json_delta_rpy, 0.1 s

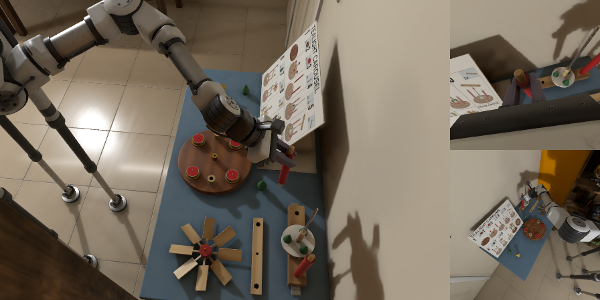R 950 71 240, 76 9 -64, 12 -99 0, 20. Base. Camera 909 -384 940, -15 52 -84, 96 27 0

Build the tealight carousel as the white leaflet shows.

{"arm": {"position": {"x": -24.3, "y": 16.6, "z": 2.9}, "rotation": {"roll": -0.1, "pitch": 0.1, "yaw": 2.1}, "grip": 0.11}}
